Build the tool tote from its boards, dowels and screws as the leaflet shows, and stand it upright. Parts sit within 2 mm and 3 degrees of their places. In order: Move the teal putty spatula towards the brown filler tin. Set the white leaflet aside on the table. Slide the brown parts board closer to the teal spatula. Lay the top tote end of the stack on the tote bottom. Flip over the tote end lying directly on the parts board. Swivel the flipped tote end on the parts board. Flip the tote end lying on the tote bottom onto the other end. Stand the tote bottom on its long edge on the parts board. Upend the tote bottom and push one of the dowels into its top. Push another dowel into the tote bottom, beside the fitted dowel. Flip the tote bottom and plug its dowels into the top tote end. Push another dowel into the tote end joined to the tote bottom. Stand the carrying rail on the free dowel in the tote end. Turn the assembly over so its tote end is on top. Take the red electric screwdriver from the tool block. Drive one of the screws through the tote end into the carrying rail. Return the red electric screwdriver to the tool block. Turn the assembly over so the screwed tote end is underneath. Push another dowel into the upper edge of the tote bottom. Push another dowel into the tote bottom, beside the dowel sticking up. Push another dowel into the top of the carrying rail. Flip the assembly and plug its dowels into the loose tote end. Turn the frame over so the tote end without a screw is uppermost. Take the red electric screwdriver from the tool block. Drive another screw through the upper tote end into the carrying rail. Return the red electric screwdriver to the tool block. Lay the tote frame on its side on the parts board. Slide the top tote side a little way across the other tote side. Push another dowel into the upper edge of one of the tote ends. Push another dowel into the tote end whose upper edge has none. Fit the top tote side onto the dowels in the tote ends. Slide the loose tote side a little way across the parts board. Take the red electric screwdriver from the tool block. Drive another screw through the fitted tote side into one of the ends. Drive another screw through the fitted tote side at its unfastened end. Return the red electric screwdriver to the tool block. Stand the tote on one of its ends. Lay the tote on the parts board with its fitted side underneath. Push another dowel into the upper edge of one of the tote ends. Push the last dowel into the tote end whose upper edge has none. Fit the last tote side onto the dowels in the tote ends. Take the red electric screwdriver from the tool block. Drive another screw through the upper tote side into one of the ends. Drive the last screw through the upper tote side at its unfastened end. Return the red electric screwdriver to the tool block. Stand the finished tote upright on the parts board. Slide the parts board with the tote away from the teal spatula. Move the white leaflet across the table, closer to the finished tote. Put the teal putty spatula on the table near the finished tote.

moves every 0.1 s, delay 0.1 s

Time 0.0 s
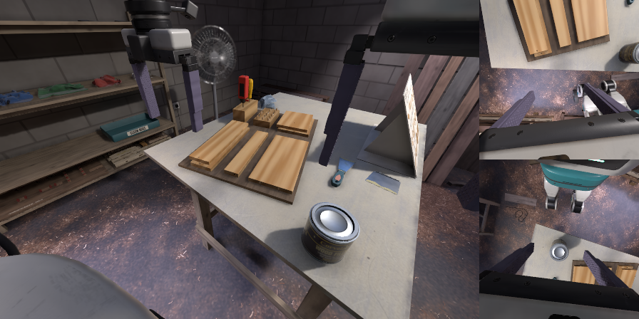C536 R544537289500600500414500551128e594503245 L463546347500600500586500449128e406491299 E531536

hold
E490502
E465507
E433514
E408520
E400521
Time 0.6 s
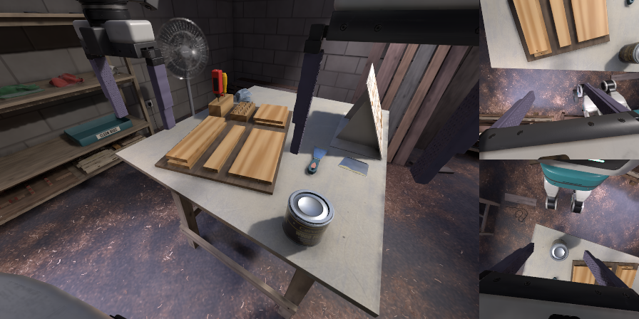C538 R533536296500600500406500535128e590502261 L443545338500600500594500465128e395490281 E521539

E414518
E445511
hold
hold
hold
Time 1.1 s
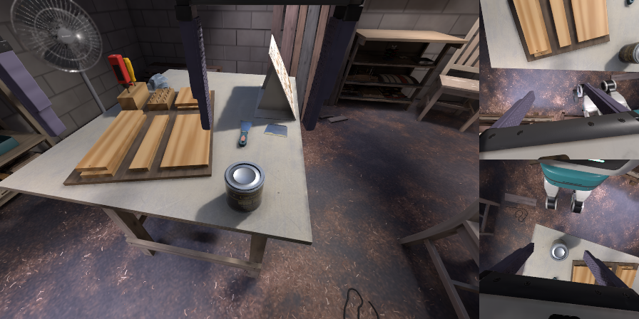C543 R507534304500600500400500500128e572501291 L408543312500600500600500500128e383488242 E500543

hold
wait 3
R500496500e500496500 L500496500e500496500
R500488500e500488500 L500488500e500488500
R500481500e500481500 L500481500e500481500
R500476500e499477499 L500476500e501478500
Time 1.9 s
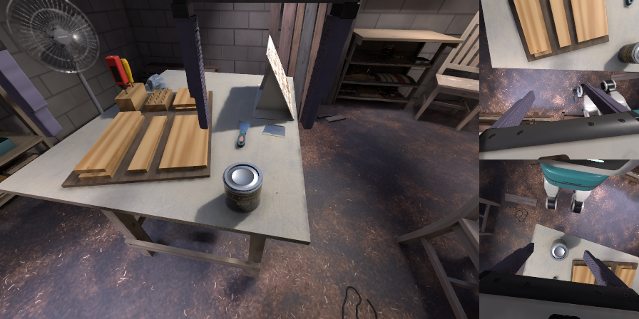C543 R506534304500600500400500500128e572501291 L407543311500600500600500500128e383488241 E500543

R500475500e498477499 L500475500e502478500
R500477500e499479499 L500477500e501479500
R500480500e500480500 L500480500e500480500
R500481500e500481500 L500481500e499480500
R500480500e500480500 L500480500e500480500
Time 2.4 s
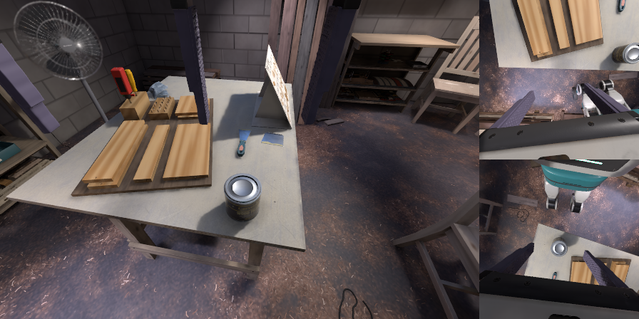C543 R506532304500600500400500499128e571500291 L407541311500600500600500500128e384488241 E500543

R500480500e500480500 L500480500e500480500
R500485500e501482501 L500485500e498482500
R500493500e502489502 L500493500e498488500
hold
R500500500 L500500500
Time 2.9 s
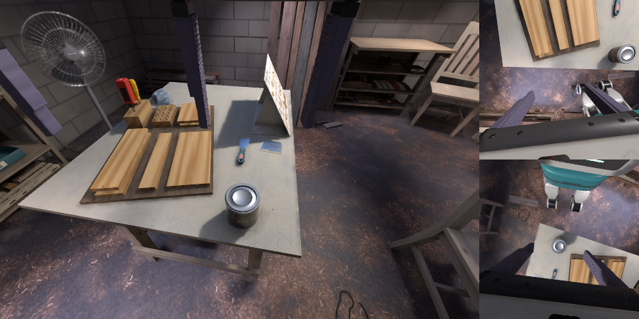C543 R506534304500600500400500499128e572501291 L407543311500600500600500500128e383488241 E500543

hold
hold
hold
B500500498
B500500493
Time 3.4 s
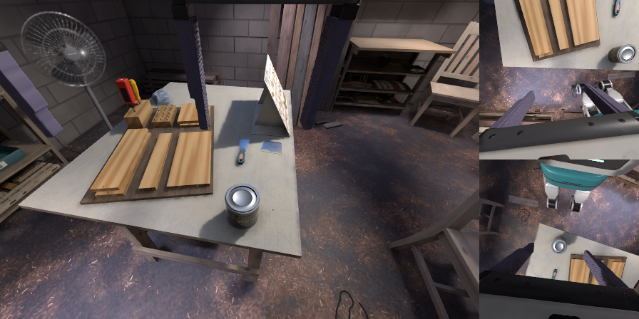C543 R506534304500600500400500500128e572501291 L407543311500600500600500500128e383488241 E500543

B500500487
B500500481
B500500474
B500500468
R501500500 L501500501 B500500463
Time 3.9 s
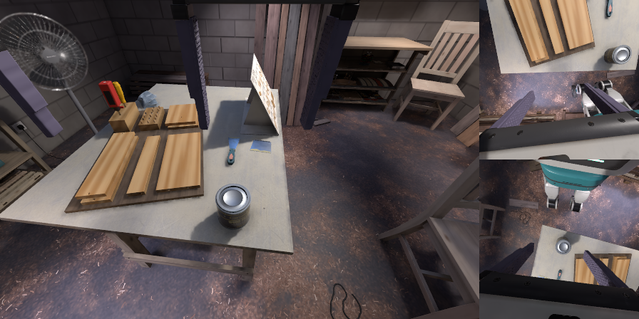C543 R506534304500600500400500500128e571501292 L407543311500600500600500500128e383488240 E500543

B500500458
B500500452
B500500447
B500500442
B500500438
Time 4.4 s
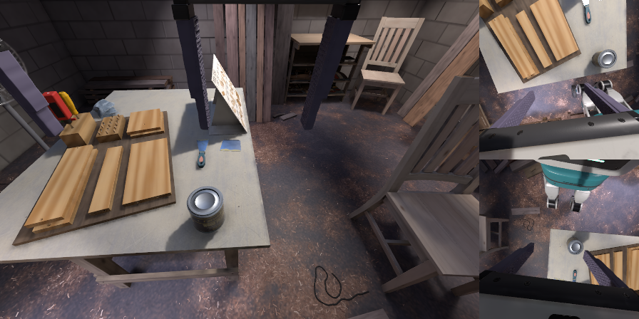C543 R506534304500600500400500500128e570501293 L407543312500600500600500500128e383488239 E500543

R501500500 B500500434
L501500500 B500500430
B500500427
B500500424
B500500422
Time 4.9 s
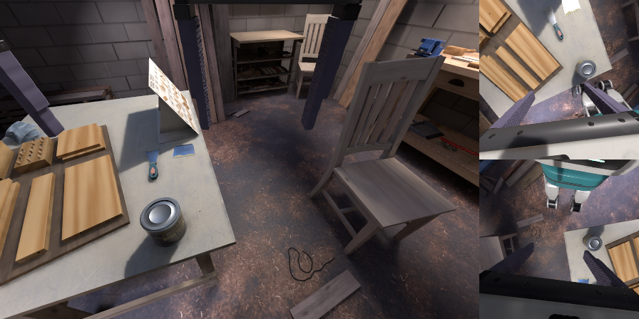C543 R506534304500600500400500500128e570501293 L407543312500600500600500500128e383488238 E500543

B500500420
B500500419
B500500417
B500500417
B500500417
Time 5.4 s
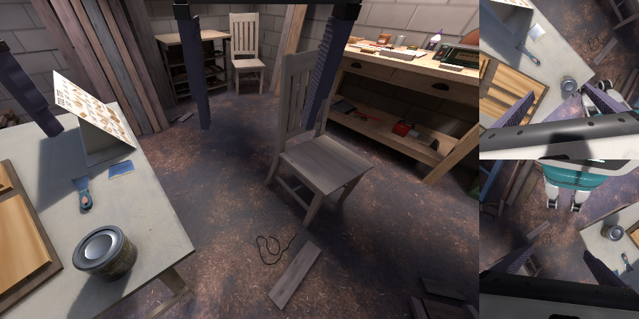C543 R506534304500600500400500500128e570501294 L407543312500600500600500500128e383488238 E500543

B500500417
B500500418
B500500419
B500500421
B500500424
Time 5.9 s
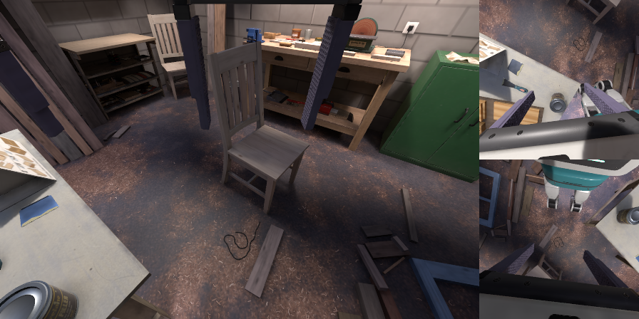C543 R506534304500600500400500500128e570501294 L407543312500600500600500500128e383488238 E500543

B500500426
B500500429
B500500433
B500500437
B500500441
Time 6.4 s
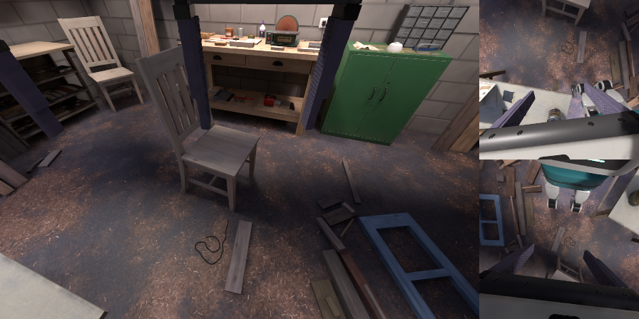C543 R506534304500600500400500500128e570501293 L407543312500600500600500500128e383488239 E500543

B500500445
B500500450
B500500455
R499500500 L499500500 B500500461
B500500467
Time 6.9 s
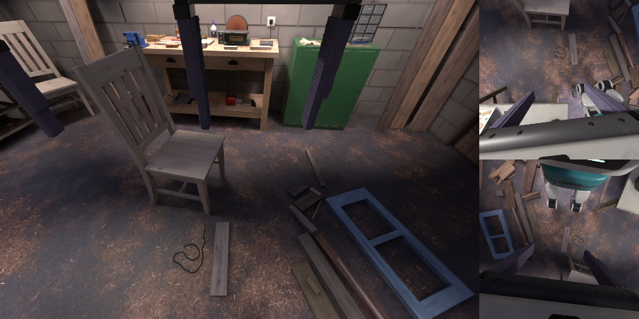C543 R506534304500600500400500500128e571501292 L407543312500600500600500500128e383488240 E500543

B500500472
B500500478
B500500485
R499500500 L499500499 B500500491
hold
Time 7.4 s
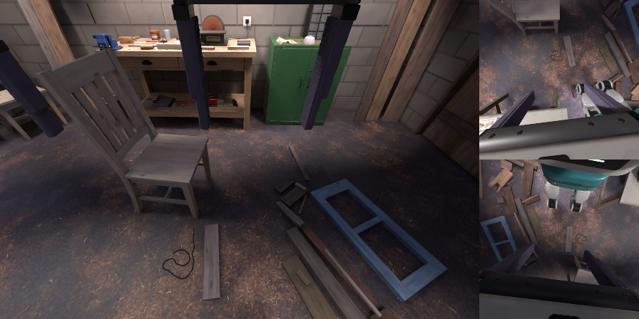C543 R506534304500600500400500499128e572501292 L407543312500600500600500500128e383488241 E500543

B503500503
B507500510
R500500501 B512500517
B517500524
L499500500 B521501530
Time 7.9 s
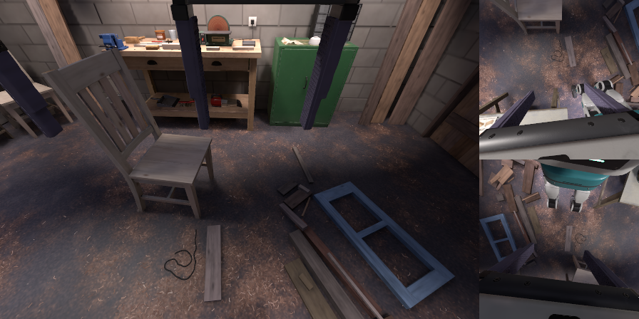C543 R506534304500600500400500499128e573501290 L407543311500600500600500500128e383488241 E500543

B525501536
R499500500 B529501542
B534501548
L500500500 B538502554
R499501501 B541502559
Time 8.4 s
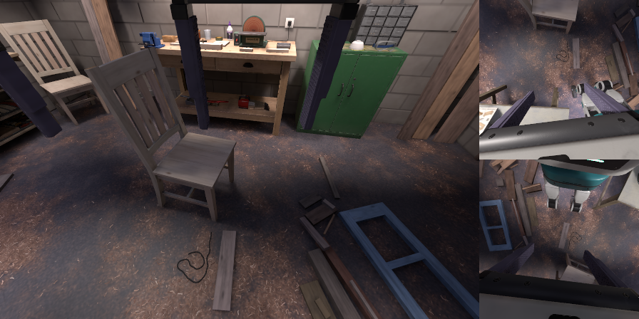C543 R506534304500600500400500499128e573501288 L407543311500600500600500500128e383489241 E500543

B543503563
B546503567
L499500500 B549503571
B552503574
B554504577
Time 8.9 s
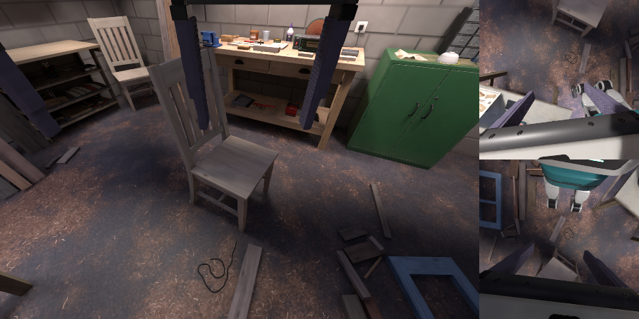C543 R506534304500600500400500499128e574501286 L407543311500600500600500500128e384489241 E500543

B555504579
B556504581
B557505582
B557505582
L499501500 B557504582
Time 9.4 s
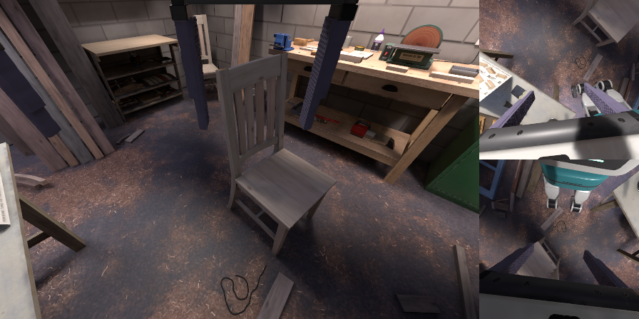C543 R506534304500600500400500499128e574501286 L407543311500600500600500500128e384489241 E500543

B557504582
L500500499 B557504582
R499500500 B555504580
B553504578
B552504575
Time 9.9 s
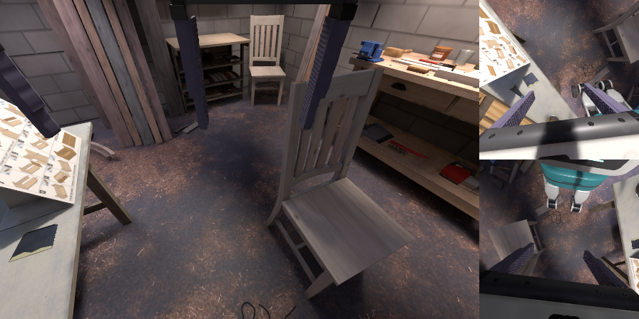C543 R506534304500600500400500499128e574501286 L407543311500600500600500500128e384489241 E500543

B550503571
B547503568
B544503564
B542502560
L500500500 B538502554
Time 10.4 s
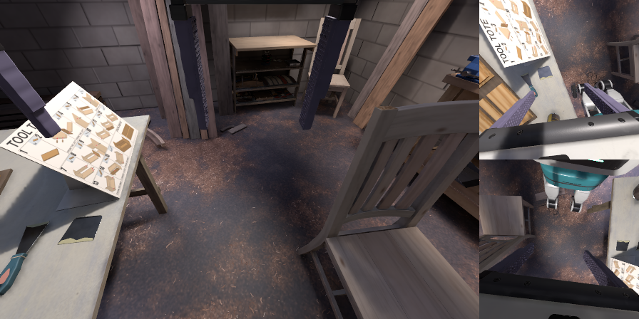C543 R506534304500600500400500499128e573501287 L407543311500600500600500500128e383489241 E500543

B534502549
B530501544
R500499499 L500499500 B526500538
B522500531
B518501525
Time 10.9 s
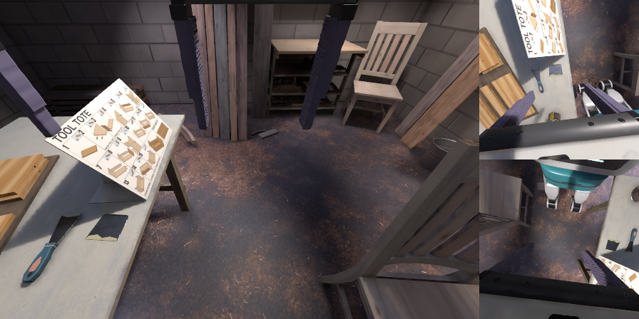C543 R506534304500600500400500499128e573501289 L407543311500600500600500500128e383489241 E500543

B513501519
B508500512
R501500499 L501500500 B504500505
B505500501
B513500500
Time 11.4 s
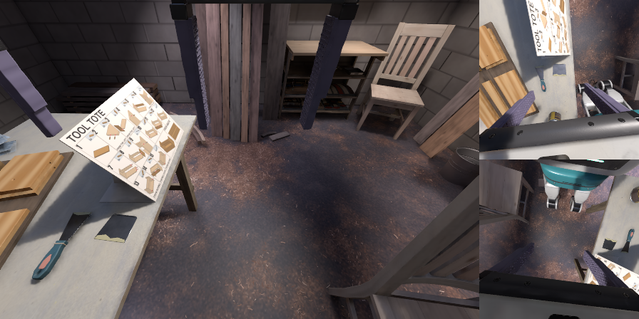C543 R506534304500600500400500499128e572501291 L407543311500600500600500500128e383488241 E500543

B524500500
B535500500
B544500500
B552500500
B558500501
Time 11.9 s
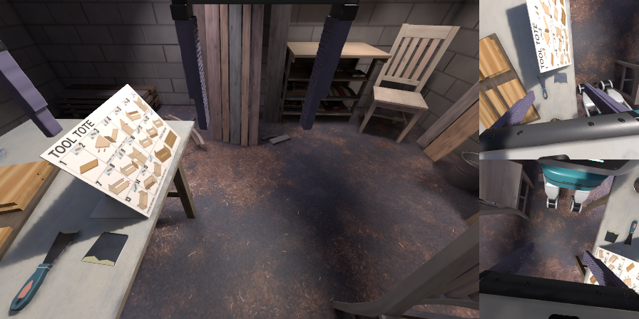C543 R506534304500600500400500500128e572501289 L407543311500600500600500500128e383488238 E500543

B562500501
B565500500
B566500500
B564500500
R500500500 B561500500
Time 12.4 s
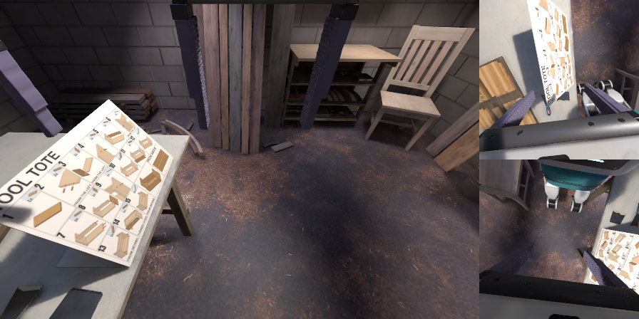C543 R506534304500600500400500500128e572501288 L407543311500600500600500500128e383488237 E500543

B556500500
B550500500
B543500500
B534500500
B523500500
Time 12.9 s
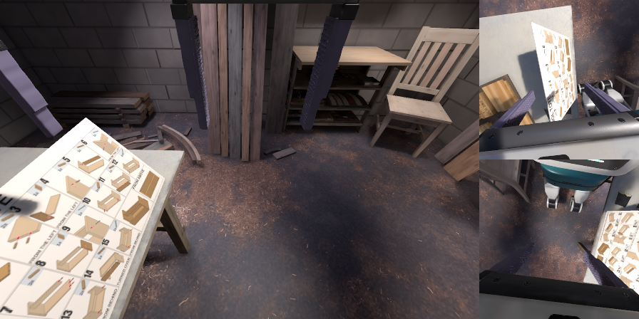C543 R506534304500600500400500500128e572501289 L407543311500600500600500500128e383488239 E500543

B512500500
B504500502
B501500506
B502500512
L500500500 B505500518
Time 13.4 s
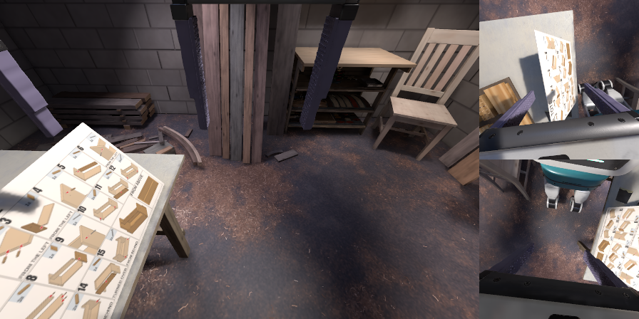C543 R506534304500600500400500499128e572501291 L407543311500600500600500500128e383488242 E500543

B507500525
B508500532
L499500499 B509500538
B511500544
B512501550
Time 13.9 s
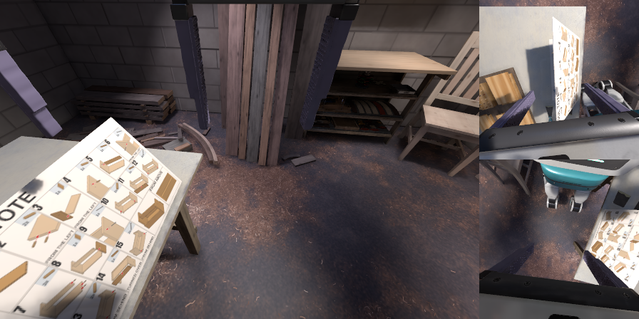C543 R506534304500600500400500499128e573501290 L407543311500600500600500500128e383488242 E500543

R499500501 B513501555
B514501559
B515501564
L500500500 B516501568
B517501572
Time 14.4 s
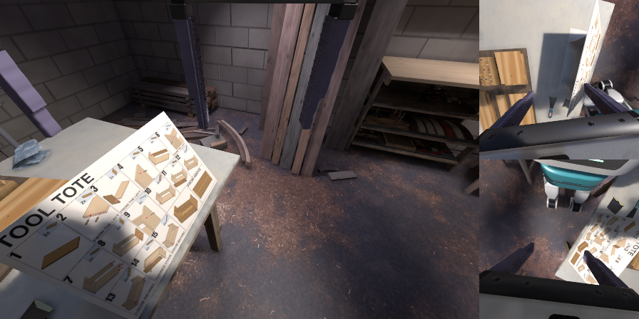C543 R506534304500600500400500500128e574501289 L407543311500600500600500500128e384489243 E500543

B518501575
B518501577
B519501579
L499500499 B519501581
B519502583
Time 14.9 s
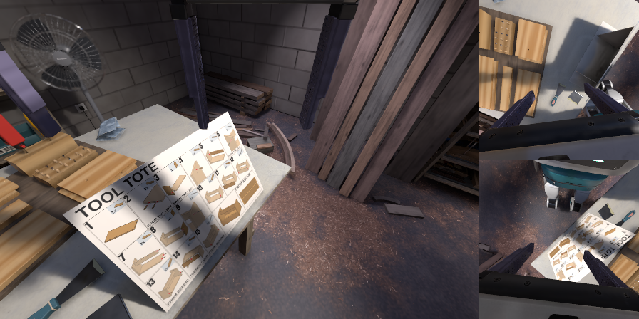C543 R506534304500600500400500499128e574501288 L407543311500600500600500500128e384489243 E500543

B520502583
R499500499 B520501582
B519501582
B519502581
B519502579
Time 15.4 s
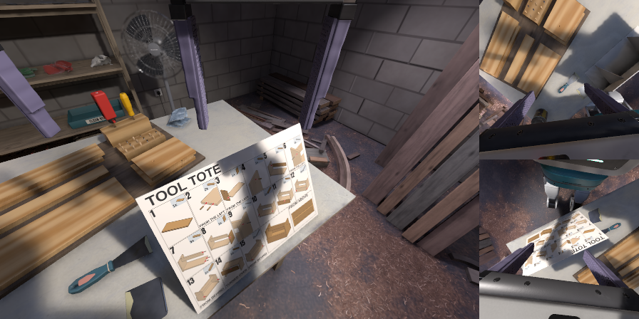C543 R506534304500600500400500500128e574501288 L407543311500600500600500500128e383489243 E500543

B518501577
B517501574
B517501571
R500500500 L500500500 B516501567
B515501563
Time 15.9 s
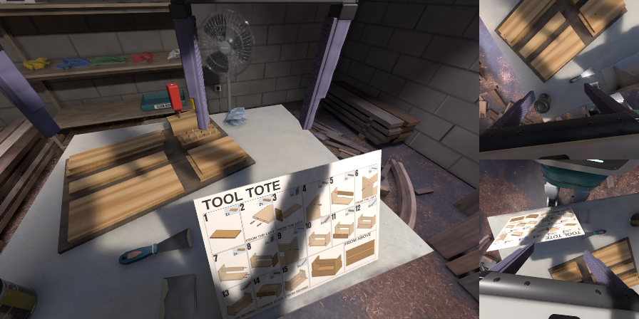C543 R506534304500600500400500499128e574501289 L407543311500600500600500500128e383489243 E500543

B514501558
B512501553
L501500501 B511500548
B510500543
R501500500 B509500537
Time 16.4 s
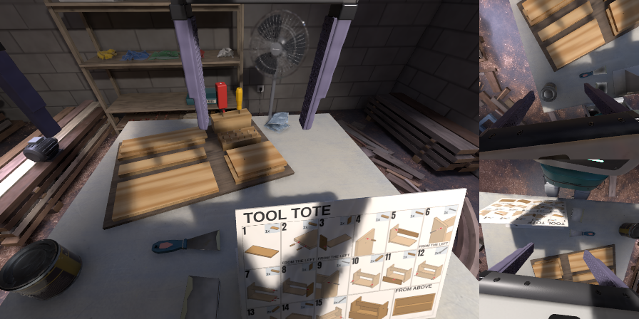C543 R506534304500600500400500499128e573501290 L407543311500600500600500500128e383489242 E500543

B507500530
B505500523
B504500517
R501500500 L501500500 B503500511
L501500501
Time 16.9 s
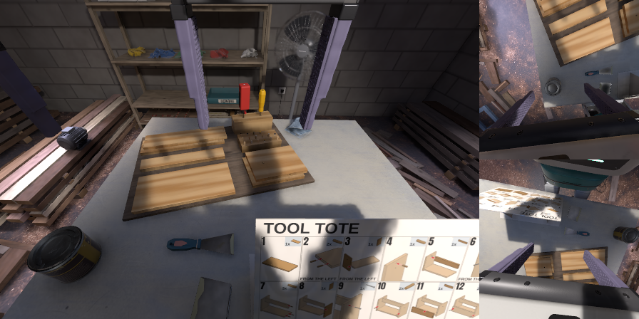C543 R506534304500600500400500499128e572501291 L407543311500600500600500500128e383489241 E500543

hold
hold
hold
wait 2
L499500499
L497500498500498500500
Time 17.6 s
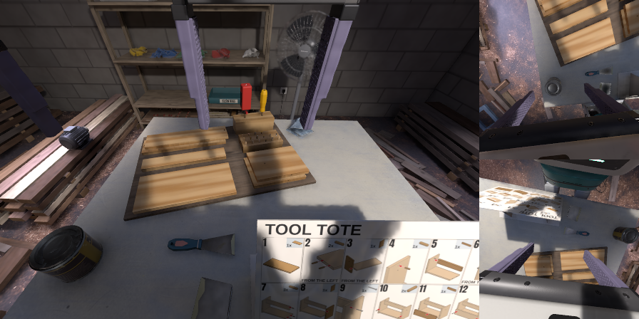C543 R506534304500600500400500499128e572501291 L407543311500600500600500500128e383488241 E500543

L493501497501496499500
L490502495501495498500
L487503493501494498500e493505488
L486505491501492498500e493505486
L485506489501491497500e490509484
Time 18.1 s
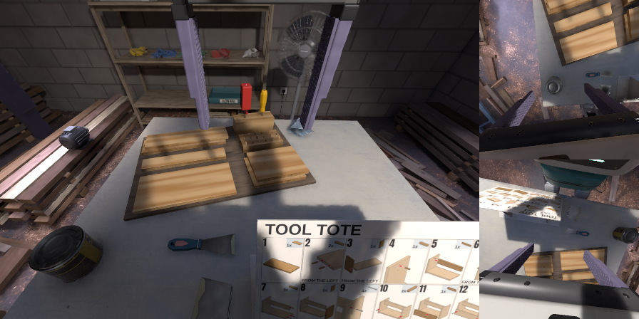C543 R506534304500600500400500500128e572501291 L403544309502600501600498508128e380491237 E500543

L483509488500490496500e488512483
L484512487500489495500e487516483
L486514487500489494500e487519482
L488517487500489493500e487521482
L492520487499490492500e487524484
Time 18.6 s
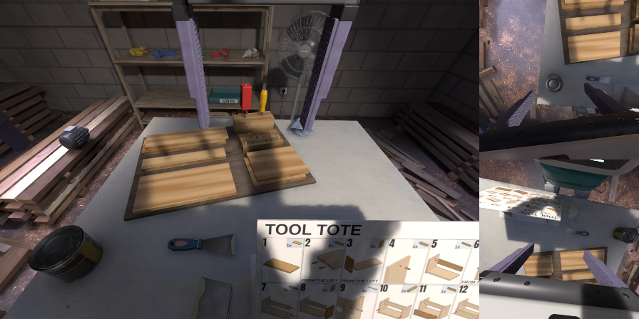C543 R506534304500600500400500500128e572501291 L394549302511599504596489527128e373499227 E500543

L498523488498490492500e487528487
L503526490498491491500e487531490
L508526492498493491500e489531492
L511525494498495492500e491531497
L512523497498498493500e492532499
